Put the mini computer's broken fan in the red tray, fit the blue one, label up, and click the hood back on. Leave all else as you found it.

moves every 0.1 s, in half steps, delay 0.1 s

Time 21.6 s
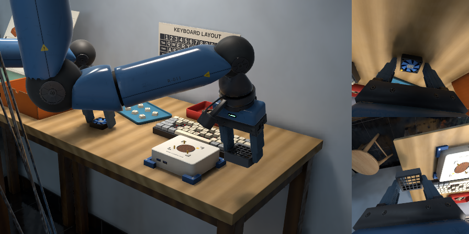C521 R539601459519595525421500562058e450557432 L449623551515595527413500549070e363554515

hold
hold
hold
hold
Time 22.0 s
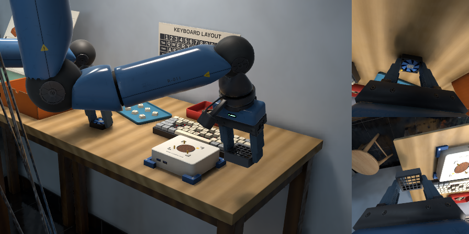C521 R539601459519595525421500562058e450557432 L449622551515595527413500549049e363554515

L500494500
L500474500
L503452497500502500500
L517436480500504500500
L536428465500506500500
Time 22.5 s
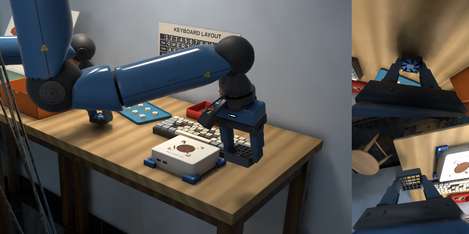C521 R539601459519595525421500562058e450557432 L449617551516595527413500550049e363554515

L555438449500506500500
L566456436500506500500
L572472430
L576482428499504502500
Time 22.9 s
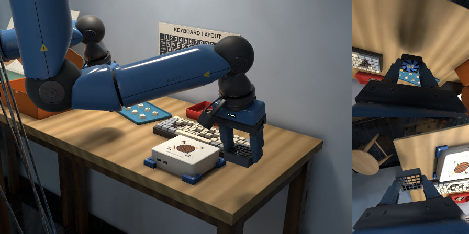C521 R539601459519595525421500562058e450557432 L460604540517595527416500554049e370556520

L577488426499506502500
L575492425498506499500
L574496427498504499500
L574498427498504499500
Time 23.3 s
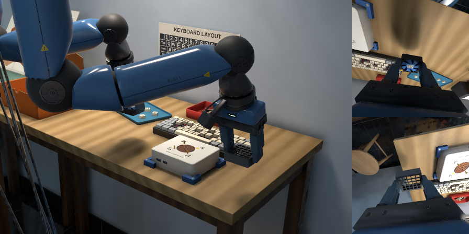C521 R539601459519595525421500562058e450557432 L476601525518595526418500557049e388557520

L574500427498506499500
L574500427500506500500
L574500427500504500500
L572502430498504499500
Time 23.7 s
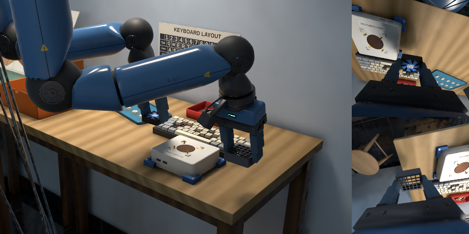C521 R539601459519595525421500562058e450557432 L495601507518595526420499560049e410553513

L563504436498504499500
L553506445498504499500
L537508463498504499500
L521510479
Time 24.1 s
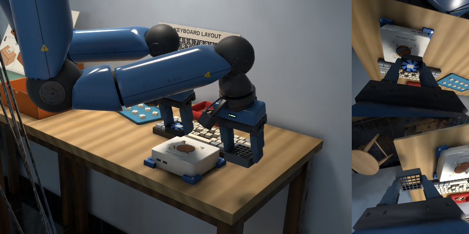C521 R539601459519595525421500562058e450557432 L507602495519595525421500561049e421548507

L509508489
L503502497
hold
hold
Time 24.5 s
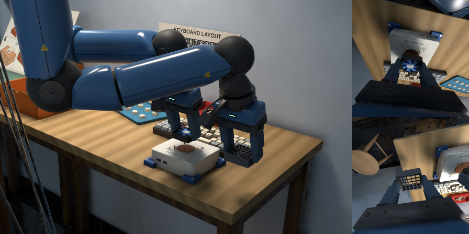C521 R539601459519595525421500562058e450557432 L510604491520595524422500562049e424546506

hold
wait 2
L502512501
L502526501502500501500
L502524501
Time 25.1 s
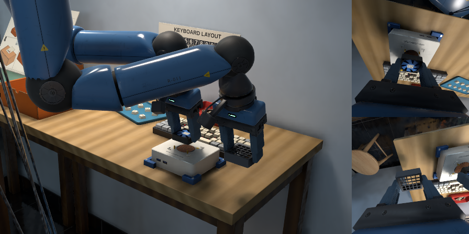C521 R539601459519595525421500562058e450557432 L510606492519595524422500562049e424546506

L500516500
L500512500
L500512500
L500512500
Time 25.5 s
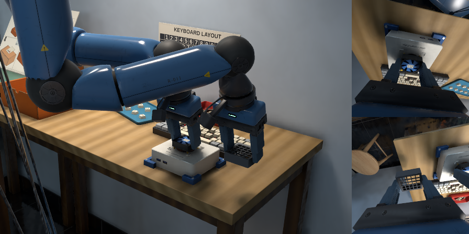C521 R539601459519595525421500562058e450557432 L511610492519595525422499562049e425546505

L500512500
hold
hold
L499504502500500500515
hold
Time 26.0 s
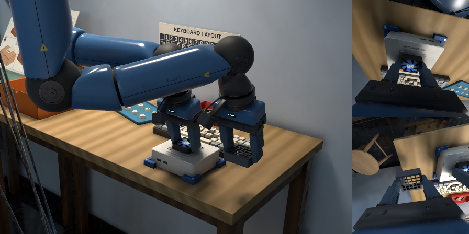C521 R539601459519595525421500562058e450557432 L511611492519595525422500562049e425546505

hold
hold
hold
hold
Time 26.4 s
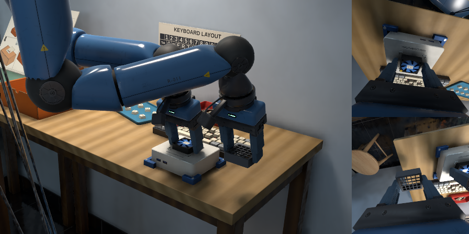C521 R539601459519595525421500562058e450557432 L511612492519595524422500562064e425546505

L500496500
L500476500500502500500
R497500503 L498456509500506500500
R487500515 L493454539500514500500
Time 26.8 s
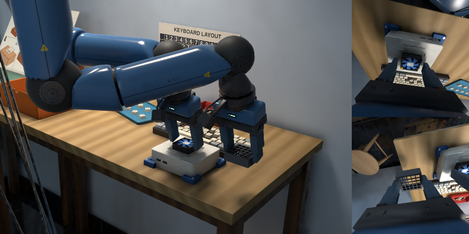C521 R539601459519595525421500562058e450557432 L511608492520595524423500563064e425546506

R472498532 L485462572501522498500
R457498550 L481474592501526498500
R444498565 L477488599503526500500
R440498570 L479498601503524500500
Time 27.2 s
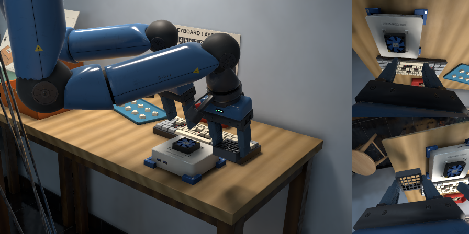C521 R530601469520595524421500562058e444557431 L507601511525595521436500577064e414552515

R438498568 L480500596501522498500
R440500567500500503500 L482500588501518498500
R444502565 L484500573502516501500
R450506557 L490500552502512501500
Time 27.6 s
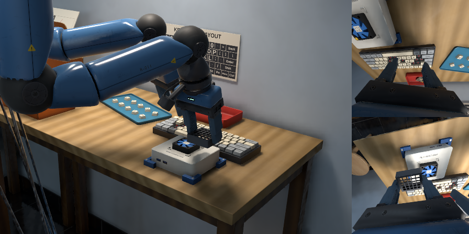C521 R519601482519595524422500562058e440557429 L503601528528594517447500585064e408554520

R459508547 L494500534501508498500
R472510532 L496500517
R484512518
R493508508
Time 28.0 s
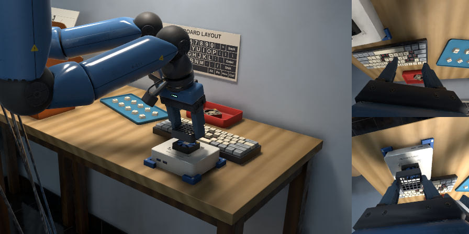C521 R511603492519595524421500562058e439557427 L502601535529594516452500588064e405554522

hold
hold
hold
hold
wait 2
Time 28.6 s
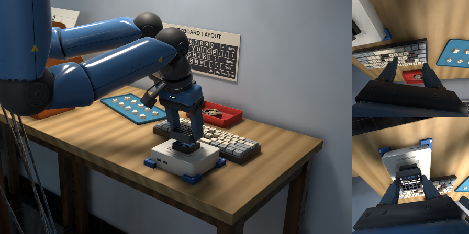C521 R510603492519595524421500562058e439557426 L502601535529594516451500587064e405554522

R500502500
R500506500
R500510500
R498512499498502499500
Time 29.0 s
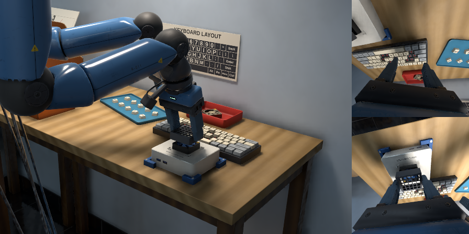C521 R511604492519595524421500562058e439557426 L502601535529594517451500587064e405554522

R498512499
R500510500500500500500
R500510500
R500510500
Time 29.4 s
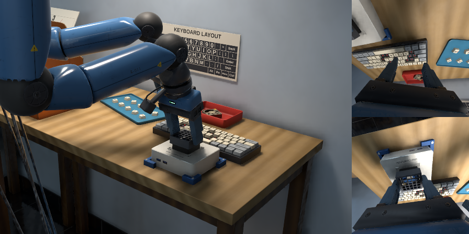C521 R510607492519595523422500562058e439557426 L502601535529594517451500587064e405554522

R498510499
R498510499
R500510500
R500510500
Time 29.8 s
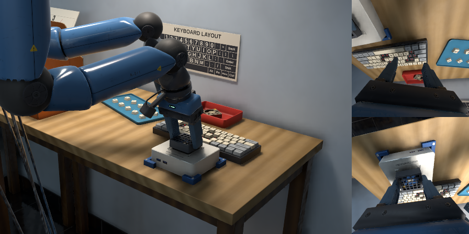C521 R510609492519595523422500562058e438556426 L502601535529594516451500587064e405554522

R500510500
R498512499
R500500500
hold
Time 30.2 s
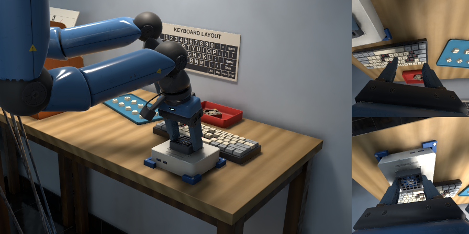C521 R510610492519595524422500562058e438556426 L501601534529594517451500587064e405554522

R500500500
hold
hold
hold
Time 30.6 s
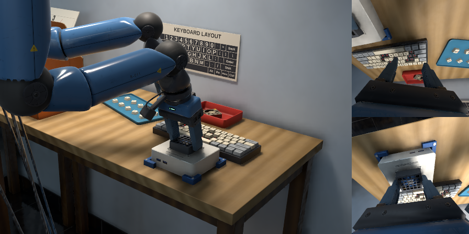C521 R510610492519595524422500562058e438556426 L502601535529594516451500587064e405554522

R500506500
R500514500
R500520500
R498526499
